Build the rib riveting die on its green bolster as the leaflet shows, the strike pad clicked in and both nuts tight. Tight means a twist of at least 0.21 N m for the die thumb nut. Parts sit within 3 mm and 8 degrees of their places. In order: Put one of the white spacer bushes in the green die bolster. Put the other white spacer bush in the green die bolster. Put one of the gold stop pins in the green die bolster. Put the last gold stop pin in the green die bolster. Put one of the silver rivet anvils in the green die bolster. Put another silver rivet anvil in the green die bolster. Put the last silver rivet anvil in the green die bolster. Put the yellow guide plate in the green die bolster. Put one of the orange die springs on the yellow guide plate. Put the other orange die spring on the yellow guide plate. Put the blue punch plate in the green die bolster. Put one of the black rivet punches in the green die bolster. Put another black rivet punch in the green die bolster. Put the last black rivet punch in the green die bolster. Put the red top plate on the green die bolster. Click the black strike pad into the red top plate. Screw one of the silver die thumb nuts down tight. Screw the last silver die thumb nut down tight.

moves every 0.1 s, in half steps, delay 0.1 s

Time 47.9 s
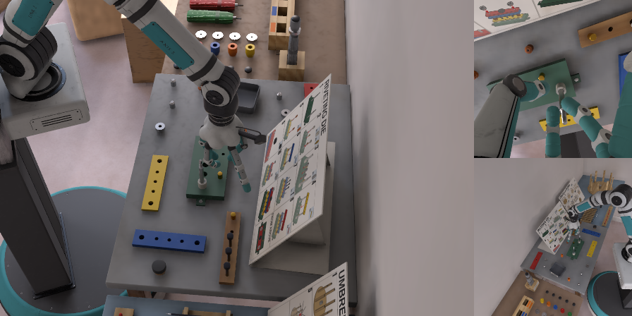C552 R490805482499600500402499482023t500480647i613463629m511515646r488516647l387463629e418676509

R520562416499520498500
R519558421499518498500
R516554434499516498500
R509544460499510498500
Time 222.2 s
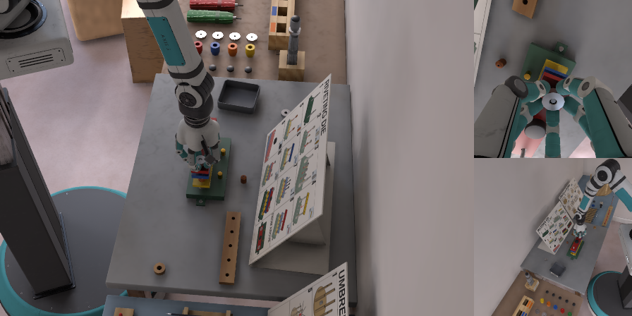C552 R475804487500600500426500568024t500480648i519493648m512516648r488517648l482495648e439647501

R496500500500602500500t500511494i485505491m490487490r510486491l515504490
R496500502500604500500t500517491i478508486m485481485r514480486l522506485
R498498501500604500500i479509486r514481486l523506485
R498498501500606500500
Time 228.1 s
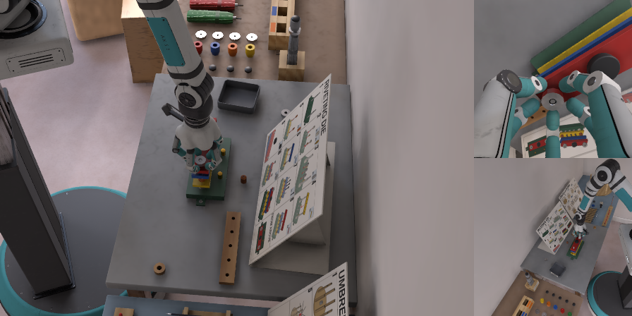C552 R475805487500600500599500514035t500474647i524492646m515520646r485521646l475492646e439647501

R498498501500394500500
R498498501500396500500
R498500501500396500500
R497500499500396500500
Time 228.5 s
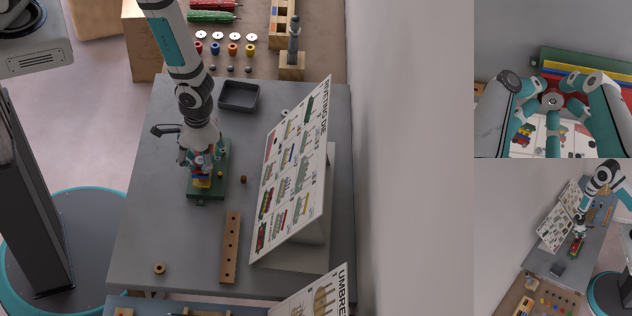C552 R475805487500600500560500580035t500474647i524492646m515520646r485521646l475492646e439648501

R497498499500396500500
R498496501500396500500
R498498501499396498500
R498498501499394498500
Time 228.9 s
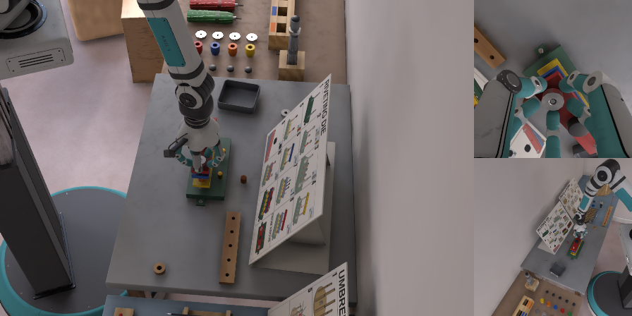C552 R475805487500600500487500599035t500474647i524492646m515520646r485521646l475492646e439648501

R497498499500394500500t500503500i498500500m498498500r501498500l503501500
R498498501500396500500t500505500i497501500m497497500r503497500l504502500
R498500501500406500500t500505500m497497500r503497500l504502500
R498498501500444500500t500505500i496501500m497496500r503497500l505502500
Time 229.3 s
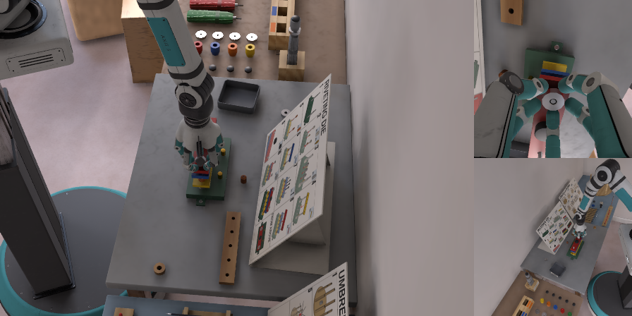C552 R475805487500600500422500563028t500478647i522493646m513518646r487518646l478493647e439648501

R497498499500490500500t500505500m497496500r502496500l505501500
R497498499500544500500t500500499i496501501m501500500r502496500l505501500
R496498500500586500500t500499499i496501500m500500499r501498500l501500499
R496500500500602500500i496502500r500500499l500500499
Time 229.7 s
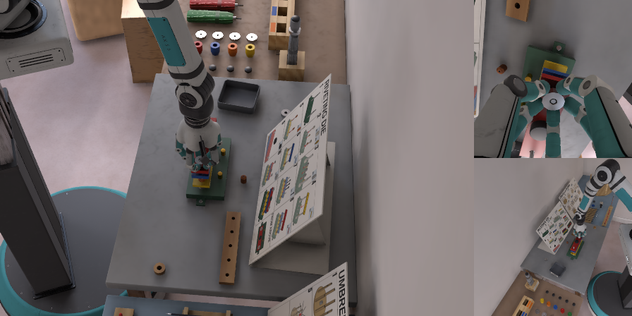C552 R475804487500600500440500580025t500479647i519493647m513517647r489516647l481494647e439647501

R497500499500604500500t500507498i494503497m495494497r504494497l508502496
R498498501500606500500t500513495i487505492m490487493r508486492l517505492
R498498501500606500500t500517491i480508486m487481487r513479486l525507485
R498498501500604500500
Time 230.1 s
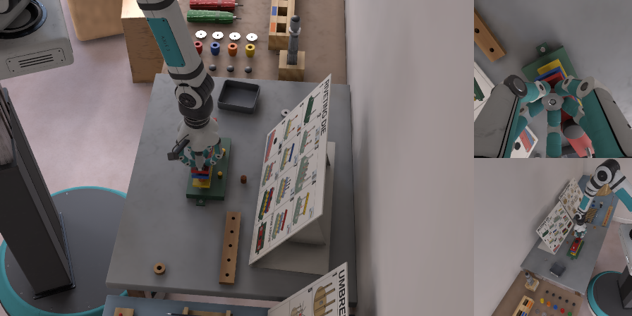C552 R475805487500600500514500599021t500481646i517493646m511515646r490516646l482495647e439648501

R498498501500604500500r511479486
R498498501500604500500m487483488l524505486
R498498501500604500500
R497498499500606500500
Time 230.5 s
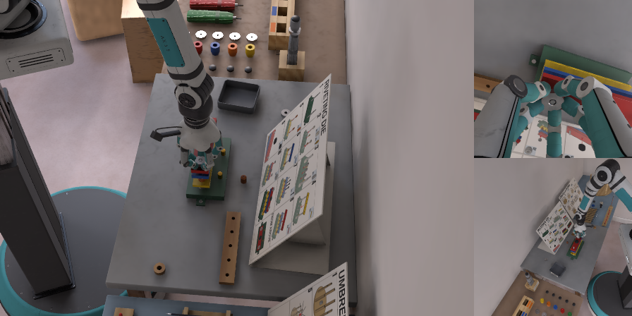C552 R475805487500600500579500561020t500482646i516493646m510514646r491516646l482495647e439648501

R497498499500606500500i482509488r509479487l523505486
R497498499500604500500
R497498499500604500500
R497498499500606500500
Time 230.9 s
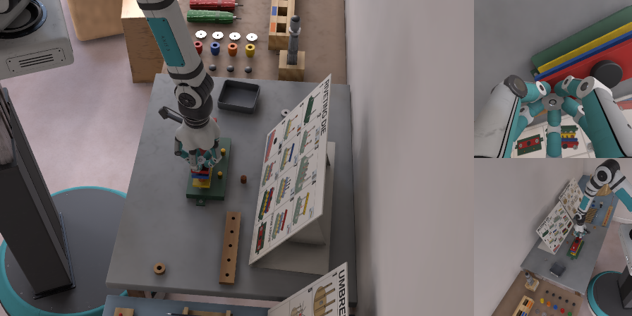C552 R475805487500600500599500488021t500482646i517494646m510515646r490516646l482495647e439648501

R497498499500606500500m487483487r509478486
R497498499500604500500
R497498499500604500500
R497498499502604499500
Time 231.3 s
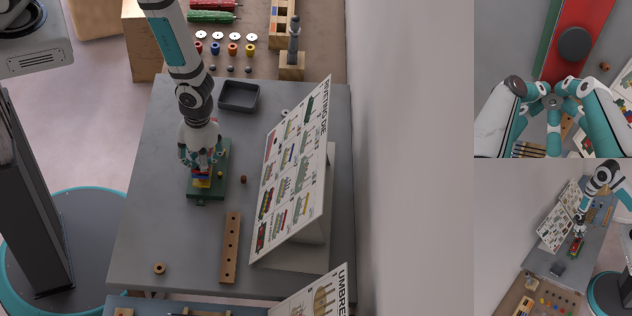C552 R475805487500600499562500422021t500481646i517494646m510515646r490516646l482495647e439648501

R497498499502606499500
R496498500500606500500t500515492i482510487r508478486
R496498500500604500500
R496498502500604500500
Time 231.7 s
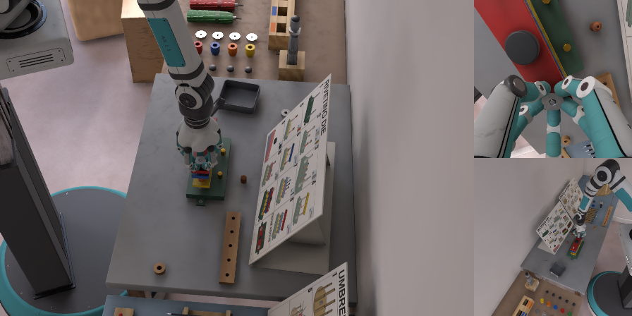C552 R475805487500600500489500401021t500481646i517494646m510515646r490516646l482495647e439648501

R496496502500606500500
R496498502500606500500
R496498502500604500500
R496496502500604500500
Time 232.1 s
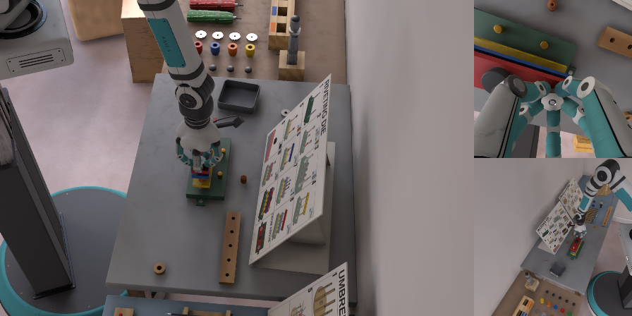C552 R475805487500600500422500437021t500481646i517494646m510515645r490515646l482494647e439648501

R496498502500604500500
R496498502500604500500
R498496501500592500500t500510495i488506493m492488493r507486492l516504492
R498496501498554501500t500502499i497502499m498497499r501496499l504501499
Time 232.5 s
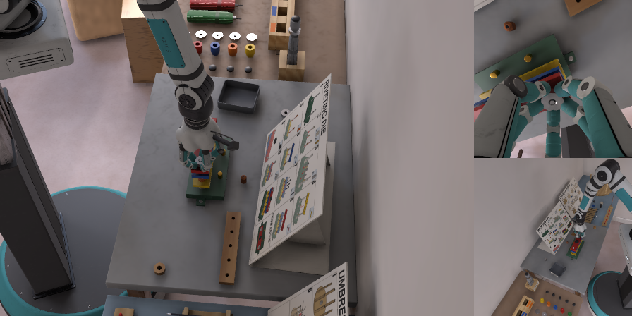C552 R475805487500600501400500506021t500481646i517494646m510515646r490516646l482494647e439648501

Rt500499500i501500500m500501500r499500500l500500499
R498498501499502498500l500500499
Rt500500499i500500499m500501499r499500499l500500499
R498498501t500499499i501500499r499500499l500500499
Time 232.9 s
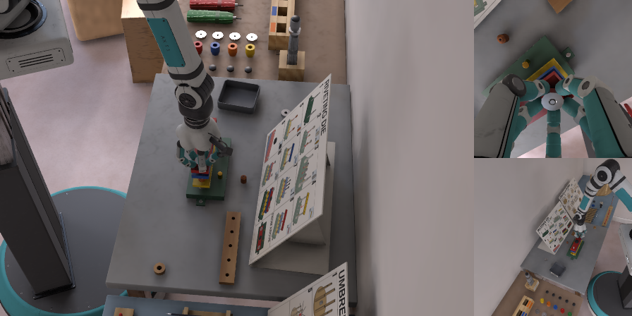C552 R475805487500600500401500515025t500479647i519493646m511516646r489517647l480494647e439648501

Rt500496500i503499500m502503500r498502500l497499500
Rt500495500i505499500m504504500r496504500l495498500
Rt500497500r497503500
Rt500499500
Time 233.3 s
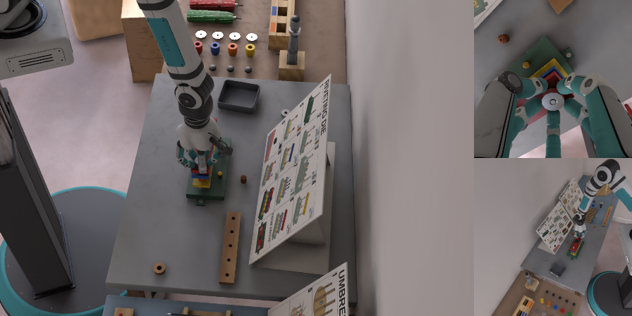C552 R475805487500600500401500514033t500475646i523492646m514520646r486520646l476493647e439648501

Rm501501501l499499500
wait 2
R498498501500458500500
R498498501500414500500
R498498501500396500500
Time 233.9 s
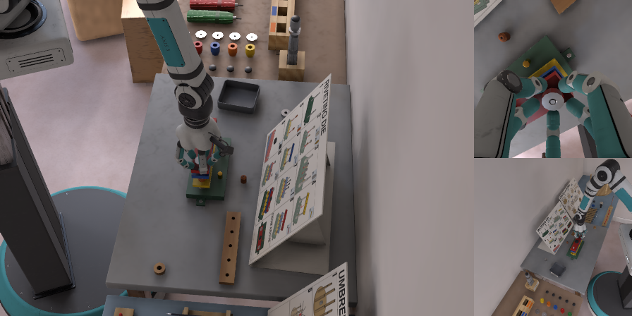C552 R475805487500600500400500493035t500475646i524492646m515521647r485521646l475492647e439648501

R497498499500396500500
R497498499500396500500
R498498501500396500500
R498498501500398500500
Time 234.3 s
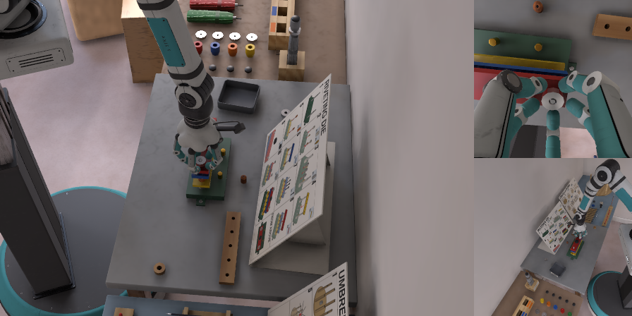C552 R475805487500600500434500425035t500475646i524492646m515521647r485521646l475492647e439648501

R498500501500398500500
R497500499500396500500
R497498499500396500500
R498498501500396500500
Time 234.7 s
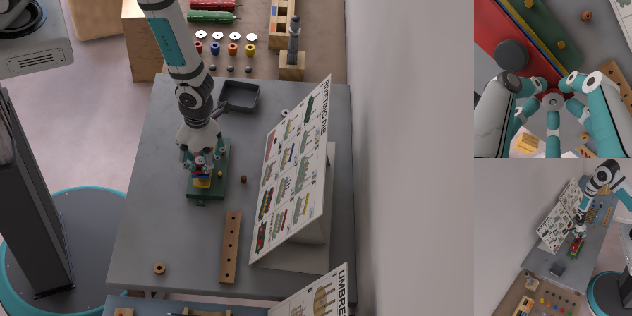C552 R475805487500600500504500400035t500475646i524492646m515521647r485521646l475492647e439648501

R498498501500396500500
R498498501500396500500
R497498499500396500500
R497498499500396500500
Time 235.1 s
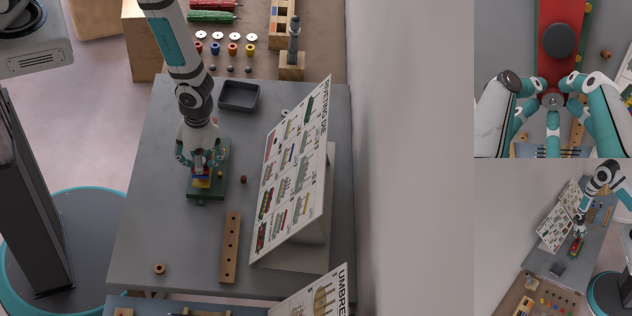C552 R475805487500600500573500432035t500475646i524492646m515521647r485521646l475492647e439648501

R498498501500398500500
R498498501500398500500
R498498501500396500500
R497498499500396500500
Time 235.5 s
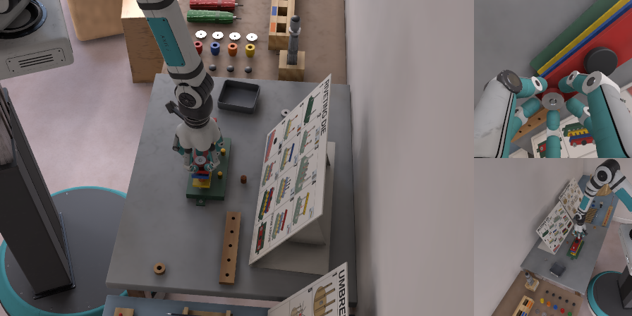C552 R475805487500600500600500502035t500475646i524492646m515521647r485521646l475492647e439648501

R497498499500396500500
R498500501500396500500
R498500501500396500500
R498498501500396500500t500501500i499500500m499498500r501499500l502501500
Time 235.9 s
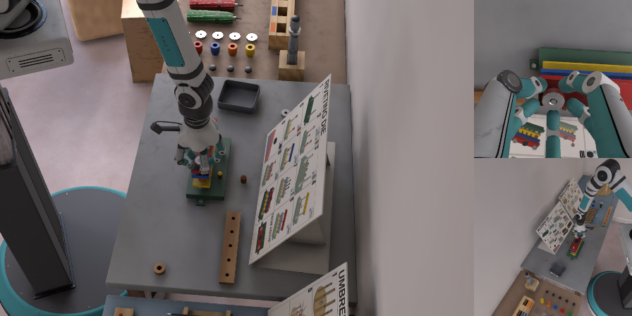C552 R475805487500600500570500571035t500475646i524492646m515521647r485521646l475492647e439648501

R498498501500396500500t500505500i496501500m497496500r503496500l505502500
R497498499500398500500m497496500
R497498499500428500500t500505500i496502500m497495500r503496500l505502500
Rt500505500i496502500m497495500r503496500l505502500
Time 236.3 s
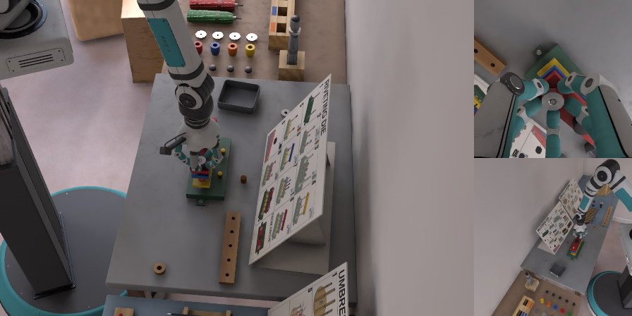C552 R475805487500600500503500600027t500479647i521493646m513518647r487518647l480493647e439648501

R498498501499524498500t500499500i496502501m499499500r503496500l505502500
R498498501500572500500t500499499i496501500r500499499l501500499
R498500501500596500500t500506497i495502497m494493496r503494497l507502496
R497500499500604500500t500514494i485506490m489485490r508486491l517504490
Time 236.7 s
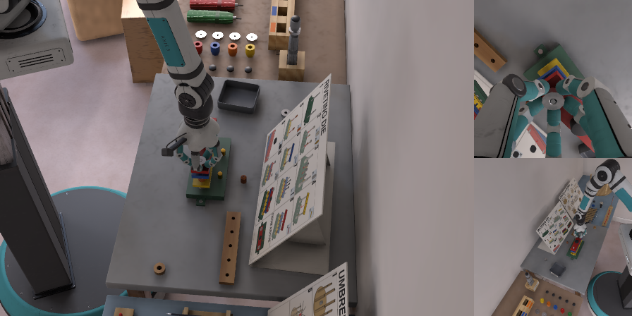C552 R475805487500600500531500595025t500479647i518493648m512516647r489517647l481494647e439648501

R498498501500604500500t500520490i477509484m484478484r514478485l526507484
R498498501500604500500t500520489i476509483m484477482r514477483l527507482
R498498501500604500500
R497496499500604500500i477510484
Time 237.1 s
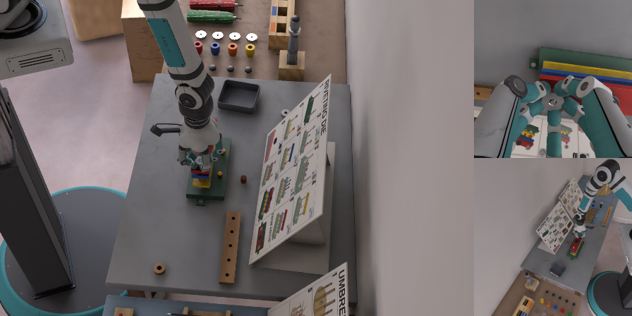C552 R475805487500600500588500547020t500481646i516493646m510514647r491516646l483495646e439648501

R497496499500604500500m485478483r512477483
R497498499500604500500i477511484r512476483l527506482
R497496499500604500500
R498496501500604500500
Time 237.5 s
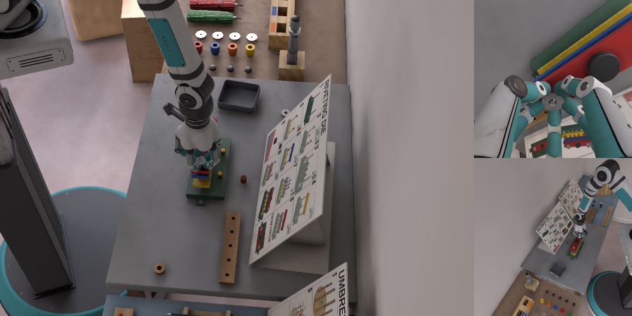C552 R475805487500600500596500472020t500482646i517493646m511514647r491516646l483495646e439648501

R498498501500604500500
R497496499500604500500r511476483l527505482
R497496499499604498500
R498498501499604498500i477512483r510475483
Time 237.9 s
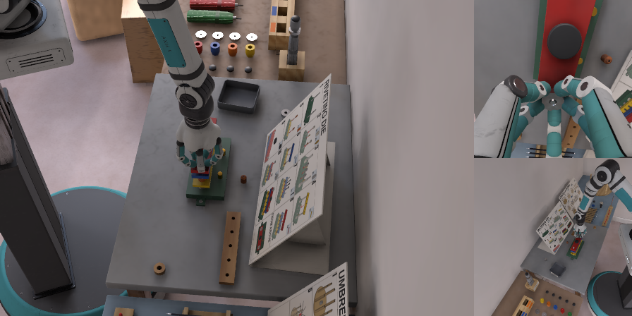C552 R475805487500600500549500413020t500481646i517493646m511514646r491516646l483495646e439648501

R498496501500604500500
R497496499500594500500
R498496501500558500500
hold
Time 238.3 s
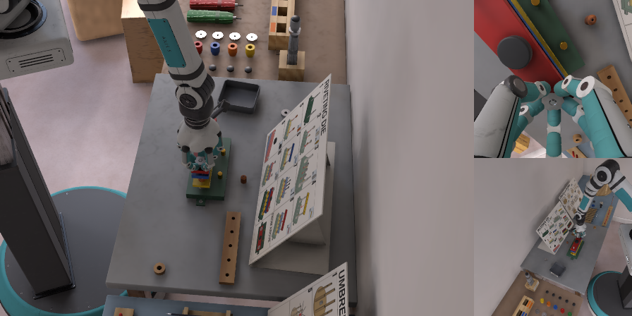C552 R475805487500600500481500402020t500481646i516493646m511514646r491516646l483495646e439648501

Ri478513483m484479483r509474483l528503482
hold
hold
R498496501499506498500i478514483m484480484r508474483
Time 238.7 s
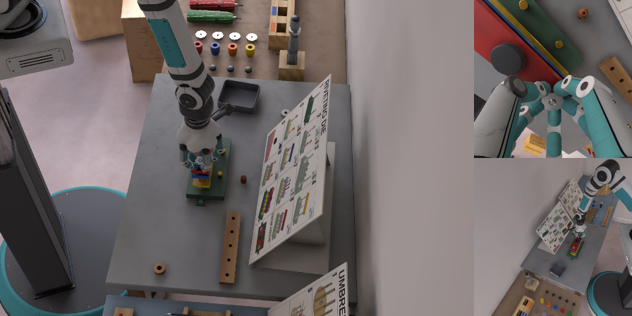C552 R475805487500600500478500402020t500482646i516493646m511514646r491516646l483495646e439648501

R498496501500530500500
R498496501500552500500
R498496501500540500500
Ri478515483r507473483l528502482
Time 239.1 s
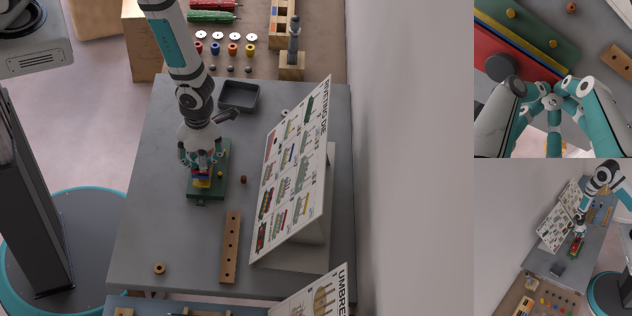C552 R475805487500600500454500411020t500482646i516492646m511514646r491516646l482496646e439648501

R498496501500504500500
Ri479517483m483481484r506472483l529500482
Rt500515492i482509488m487485489r508479487l523500487
R496496502499502498500t500505498i494505497m495495497r502492497l508500497
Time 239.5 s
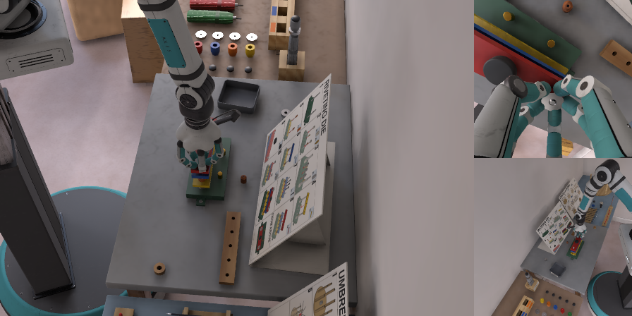C552 R475805487499600500454500411020t500482646i516492646m511514646r491516646l482496646e439648501

Rt500499500i501500500m501500500r499500500l499500500
R498496501r499500500
Rt500500499m500500499r499500499
Rt500500499i500500499m500501499r499500499l500499499
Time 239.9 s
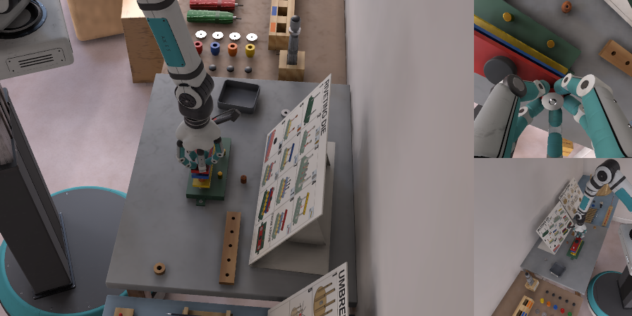C552 R475805487500600500453500412025t500480647i518491646m513515647r490519647l480496647e439648501

Rt500497499i503500499m501502499r498501499l498499499
Rt500494500i507499500m503506500r495503500l494497500
Ri507500501r494503500l495497500
Ri504501501m501504500r496502500
Rl499499500
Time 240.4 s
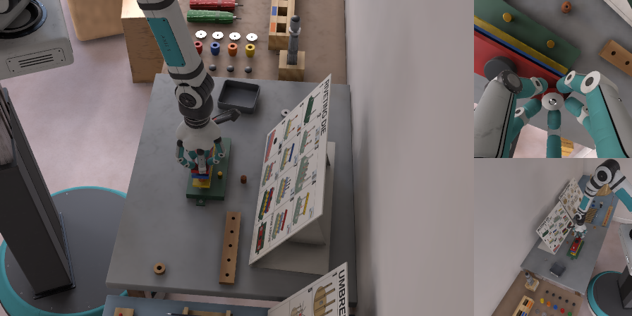C552 R475805487500600500453500412035t500474646i524491646m516520647r485521646l475493647e439648501

Rl500499500
R498494501
R498478501
R498462501500498500500t500499500i501500500m501501500l499500500
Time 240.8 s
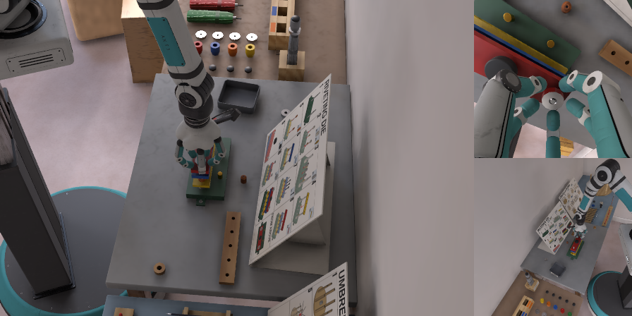C552 R475803487500600500453500412036t500474646i525492646m515521646r485522646l475492647e438646501

R504458507500486500500
R513464516500472500500
R525480532500446500500
R536494545500422500500
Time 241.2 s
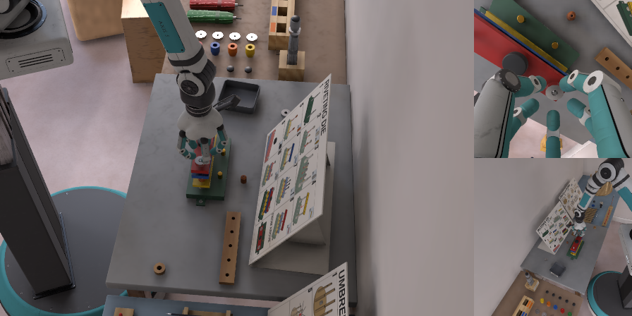C552 R478796491500600500474500404038t500473646i525492646m516522646r485522646l474492647e436642505

R547500553500408500500
R548500556500400500500
R549500558500396500500
R549500558502396499500
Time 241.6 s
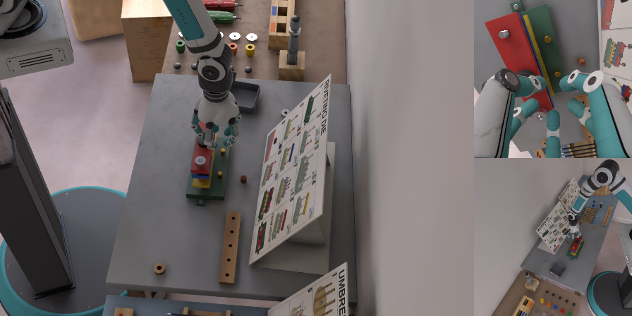C552 R489797503500600499545499411038t500473646i525492646m516522646r485522646l474492647e440645513

R549500558502396499500
R549500558500396500500
R549500558500396500500
R548500556500396500500
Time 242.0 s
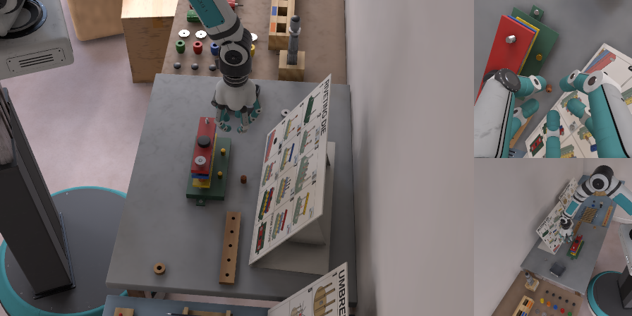C552 R500797515500600500595500468038t500473646i525492646m516522646r485522646l474492647e444649521

R548500556502396499500
R549500558502396499500
R551500557500396500500
R549500558500396500500
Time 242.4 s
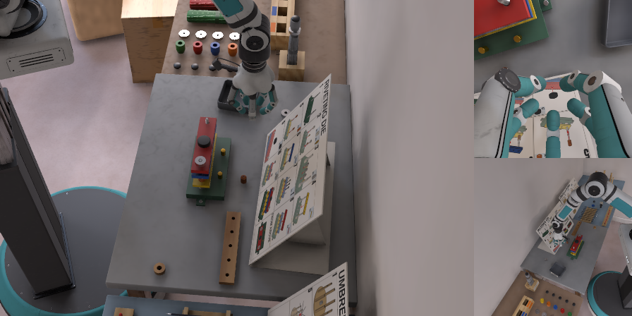C552 R511797528500600500590500544038t500473646i525492646m516522646r485522646l474492647e448654528

R549500558502396499500
R548500556502396499500
R548500556500396500500
R548504556500398500500
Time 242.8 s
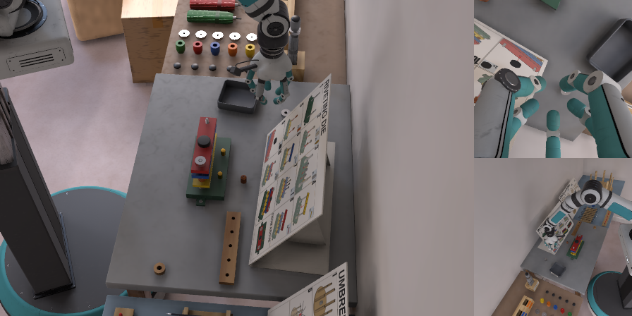C552 R522798541499600500534501594038t500473646i525492646m516522646r485522646l474492647e452661534

R548522554502402499500
R542542548502412499500
R530564534501436497500
R517578521501460497500
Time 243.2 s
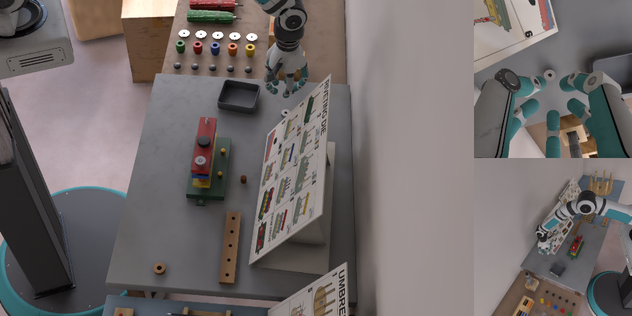C552 R531806551499600500472500596038t500473646i525492646m516522646r485522646l474492647e456675540

R506584508501480497500
R501582502501492497500
R500566500
R497546499500500500500
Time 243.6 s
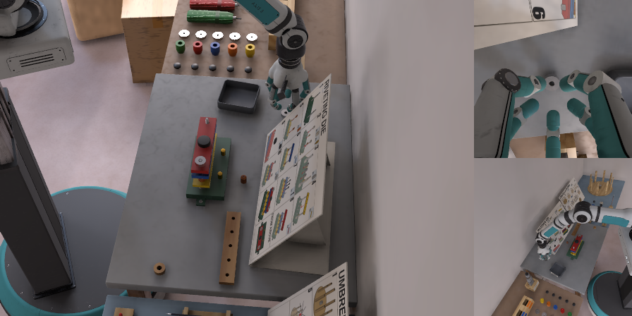C552 R532824552500600500462500593038t500473646i525492646m516522646r485522646l474492647e459690541

R497522499
hold
R499498498
hold
R499500498
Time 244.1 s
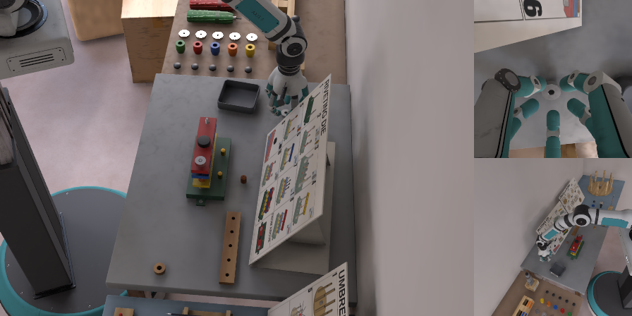C552 R532827552500600500462500593038t500473646i525492646m516522646r485522646l474492647e459693541

R501510502
R502522504
R501528502
R500524500t500501500i499500500m499499500l502500500
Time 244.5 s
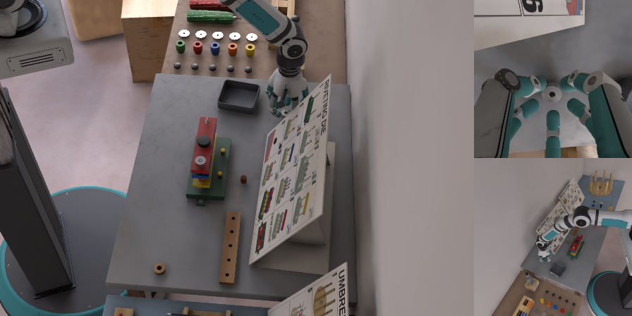C552 R533830553500600500462500593038t500473646i525492646m516522646r485522646l474492647e459698541

R498514501t500505500i496501500m497497500r502497500l505501500
hold
Rt500505500i496501500m497496500r502497500l505502500
Rt500505500i495501500m498496500r502497500l505502500
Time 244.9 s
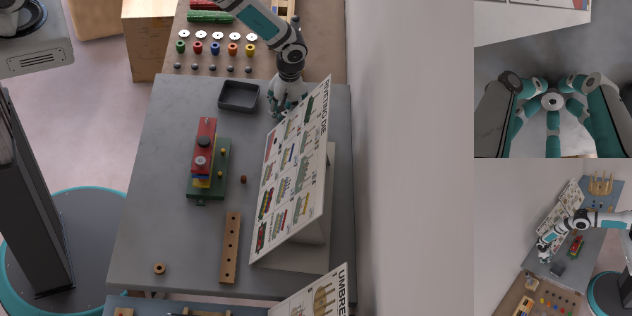C552 R533833553500600500462500593031t500477646i522493647m514519646r486519646l478493647e459700541

R499498498t500504500i495502500m498496500r502497500l505502500
Rt500505500i495502500m497496500r502497501l505502500
Rt500499500i500500499m500500499r502496501l501500500
Ri500500499m500500499r503496500l500500499
